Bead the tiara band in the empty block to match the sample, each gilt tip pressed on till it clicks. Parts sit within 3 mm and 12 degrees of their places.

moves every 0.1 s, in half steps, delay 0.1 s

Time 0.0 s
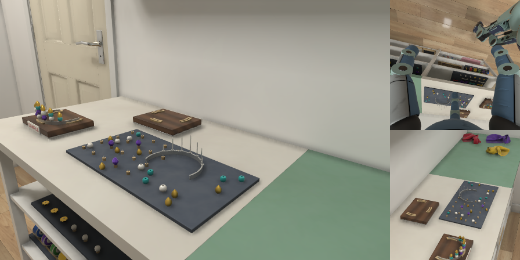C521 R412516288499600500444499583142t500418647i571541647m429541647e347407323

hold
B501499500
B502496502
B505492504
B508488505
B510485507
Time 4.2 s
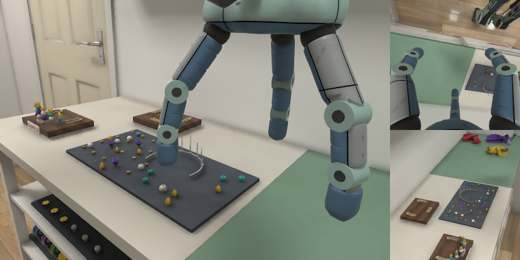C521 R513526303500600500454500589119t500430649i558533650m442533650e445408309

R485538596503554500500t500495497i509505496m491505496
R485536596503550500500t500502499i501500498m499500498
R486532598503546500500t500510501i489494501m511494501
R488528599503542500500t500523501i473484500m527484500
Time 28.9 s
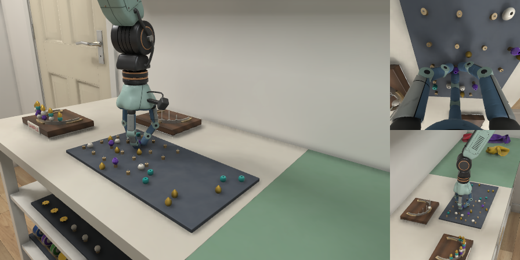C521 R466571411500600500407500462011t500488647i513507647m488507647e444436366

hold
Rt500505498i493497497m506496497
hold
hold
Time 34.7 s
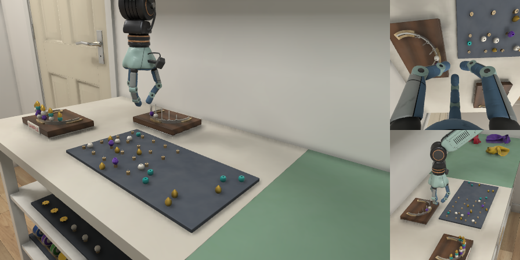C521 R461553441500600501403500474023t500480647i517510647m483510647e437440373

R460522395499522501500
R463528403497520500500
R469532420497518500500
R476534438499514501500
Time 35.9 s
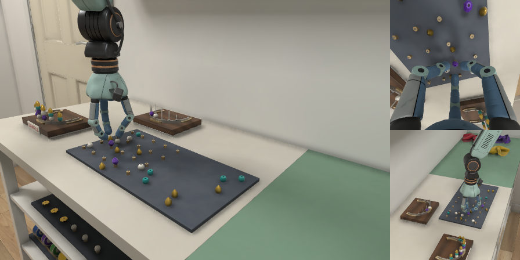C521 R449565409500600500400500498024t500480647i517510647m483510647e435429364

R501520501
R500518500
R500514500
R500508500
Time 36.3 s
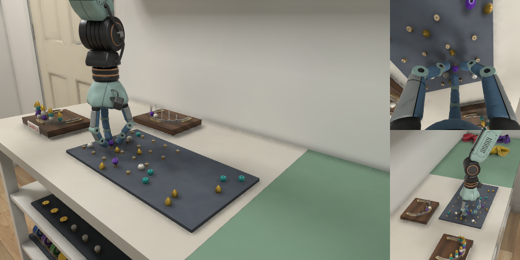C521 R449570409500600500400500498024t500480647i517510647m483510647e436432366

R500506500
hold
hold
Rt500505500i495497500m505497500
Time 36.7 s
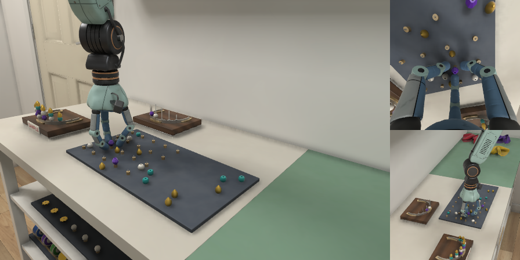C521 R449571409500600500400500498024t500480647i517510647m483510647e436433367

hold
Rt500505500i494497500m505497500
Rt500505500i494497499m505497500
Rt500505500i494497499m505497500
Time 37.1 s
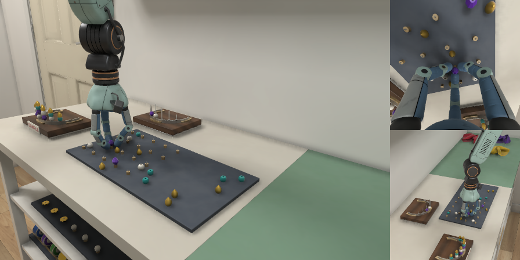C521 R449571409500600500400500498013t500486647i512507647m487507647e436433367

Rt500501499i497498498m503499498
Rt500504497i493496496m507496496
Rt500506497i492495495m508496495
Rt500506497
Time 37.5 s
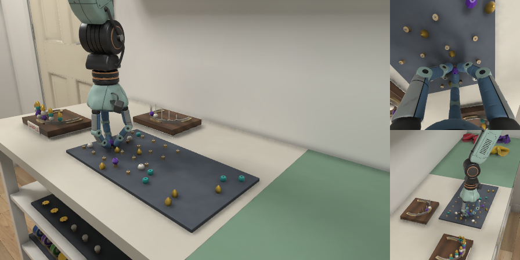C521 R449571409500600500400500498010t500487646i511506647m489506647e436433367

Ri493496496
Rm507496496
hold
hold
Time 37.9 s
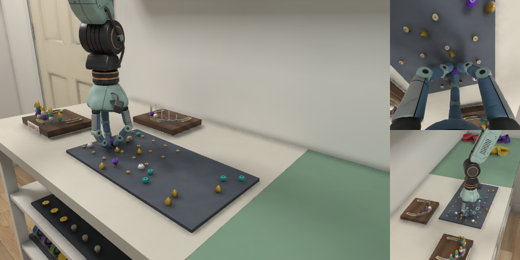C521 R449571409500600500400500498009t500487646i511506647m489506647e436433367

R500486500
R503470503500502500500
R510456515500510500500
R522450532500518500500
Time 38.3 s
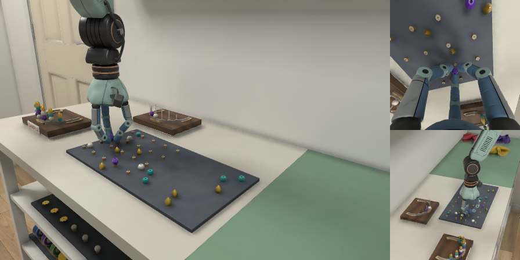C521 R449567410500600500400500499009t500487646i511506647m489506647e435431365

R537450557500528500500
R550456575500538500500
R560464588500544500500
R563470594500548500500
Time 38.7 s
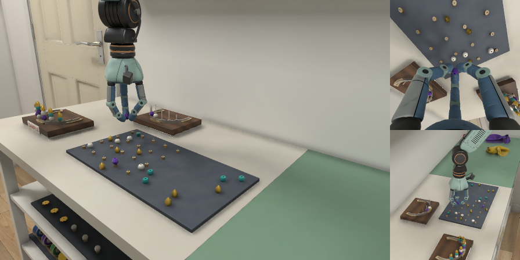C521 R458556423500600500403500523009t500487646i511506647m489506647e436431365

R563480596500548500500
R560488594500546500500
R553498581503540500500
R544506564503532500500i493497497m507495496
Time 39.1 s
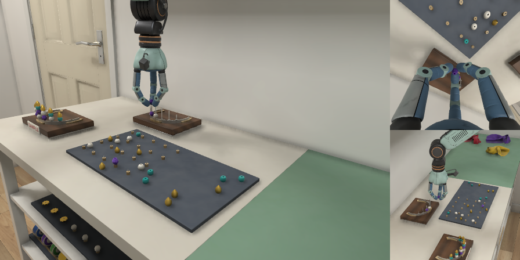C521 R471553444500600499417500556009t500487646i511506646m489506647e442444373

R525518538501520499500
R509526517
R501518504
Rt500503499i495498498m505497498
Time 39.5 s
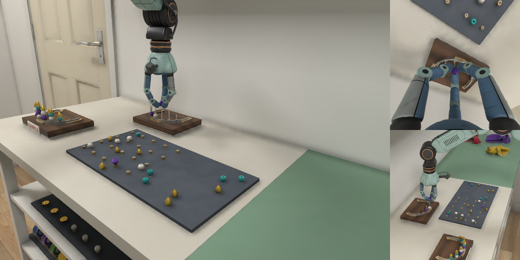C521 R476557451500600499424500565009t500487646i510506647m489506647e445455379

hold
Rm505497497
Rt500504498m506497497
R500502500
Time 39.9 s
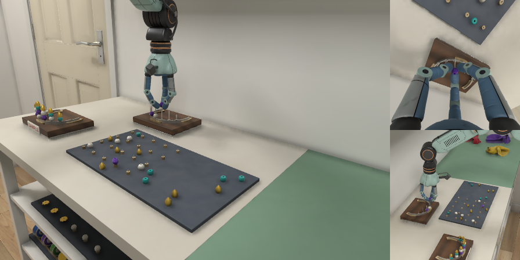C521 R476557450500600500424500565010t500487647i511506647m488506647e445455379

R501504499
R501508499
R500510500
R500512500
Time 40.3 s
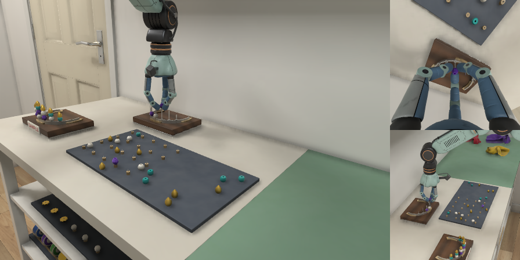C521 R476558450500600500424500565010t500487646i511507647m488506647e445456379

R500512500
R500512500
R500510500
R500510500
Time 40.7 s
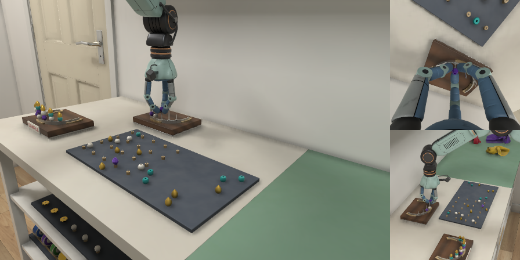C521 R476561450500600500424500565010t500487646i511507647m488506647e445457380

R500512500
R500512500
R500510500
R500510500
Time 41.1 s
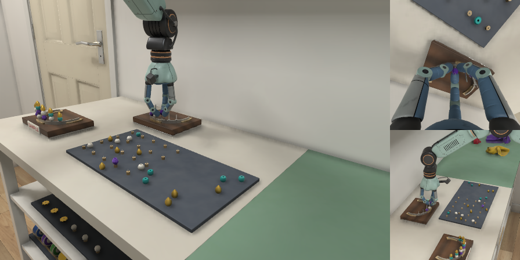C521 R476563450500600500424500565010t500487646i511507647m488506647e445458380

R500512500
R500512500
R500510500t500503499i497498498m505498498
Rt500501499i499499499m502499499
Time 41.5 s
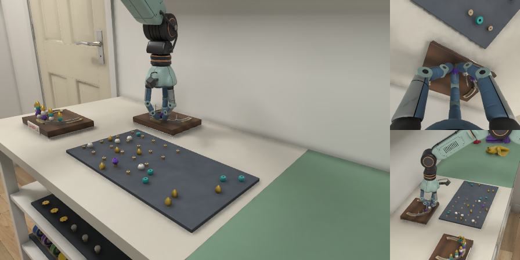C521 R476566450500600500424500565010t500487646i511507647m488506647e446460381

R500502500t500499500i501501500m499500500
Rt500497500i502502500m497501500
Rt500496500i503502500m496502500
Ri503502500
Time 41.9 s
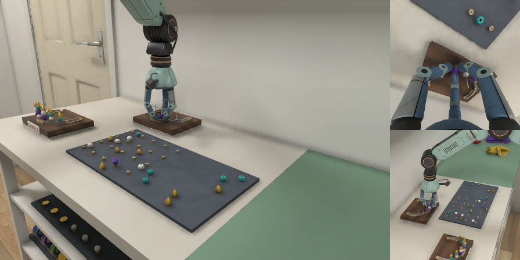C521 R476566450500600500424500565014t500485647i512508647m487507647e446460381

Ri503501500
hold
hold
hold
R500484500
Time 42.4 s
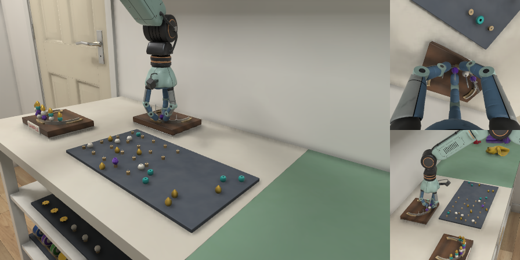C521 R476566450500600500424500565020t500482646i516509647m484509647e446460381

R500466500
R500450500
R497444494t500498500i501501499m499501499
R491452469500490500500
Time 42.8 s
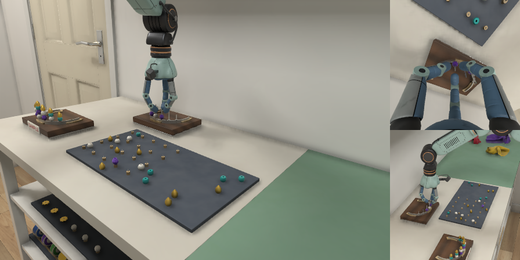C521 R476558450500600500424500565020t500482646i516509647m484509647e445457379

R482470438500478500500i501501500m499501500
R477486411500468500500
R471496395499462501500
R468504386497458500500
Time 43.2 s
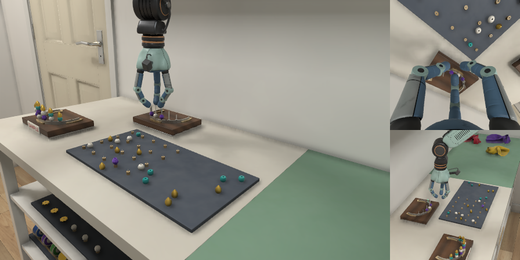C521 R472552435500600501413500550023t500480646i517510647m483510647e443441371

R468508386499458499500
R468512386497458500500
R469516385497458500500
R472522390499460501500
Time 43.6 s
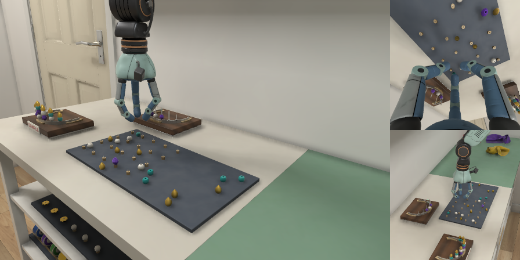C521 R465554410500600501402500520023t500480646i517510647m483510647e440427359

R472526399499464501500
R476530413497468500500
R480530431499474499500
R488530458499484499500
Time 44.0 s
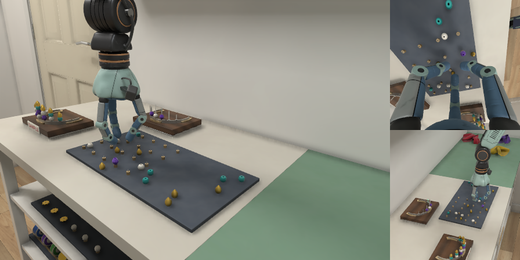C521 R459560389500600500400500493023t500480646i517510647m483510647e439421352

R494526477499492501500
R498516490
hold
hold
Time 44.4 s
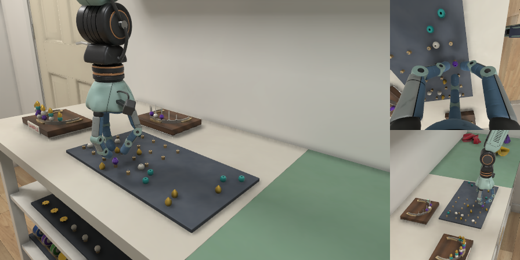C521 R458565384500600500401500488023t500480646i517510647m483510647e441422352

R499500501
R499502501
R500510500
R500518500
R500520500
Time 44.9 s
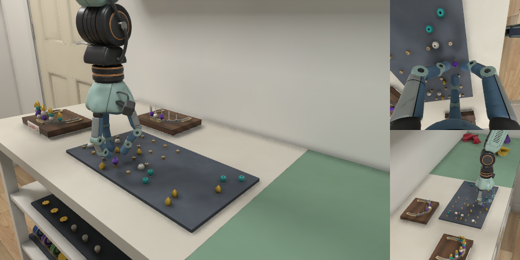C521 R458565384500600500401500488023t500480646i517510647m483510647e441423353

R499520501
R499516501
R500514500
R500510500
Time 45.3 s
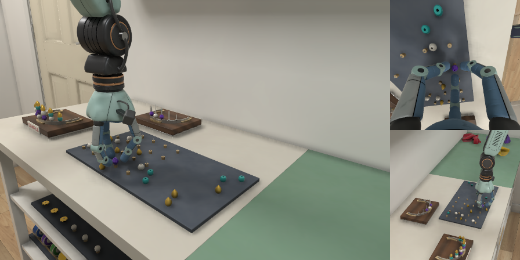C521 R458570385499600500401499488023t500480646i517510647m483510647e443426356

R500506500
R500502500
hold
Rt500505500i496497500m505498500
hold
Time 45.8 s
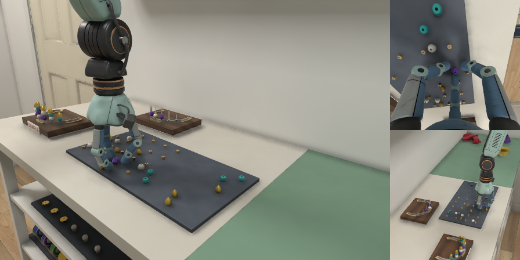C521 R458571385500600500401500488023t500480646i517510647m483510647e443427357

Rt500505500i496497500m505497500
Rt500505500i495497500m505497500
Rt500505500i495497500m505497500
Rt500499500i499500500m503498500
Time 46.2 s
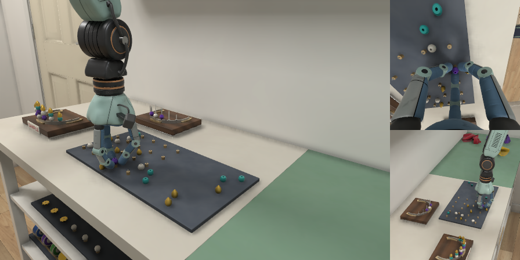C521 R458571385500600500401500488012t500486647i513507647m488507647e443427357

Rt500503498i495497497m505497497
Rt500506497i492495495m508496495
Rt500505497i493496496m506497496
Rt500505498
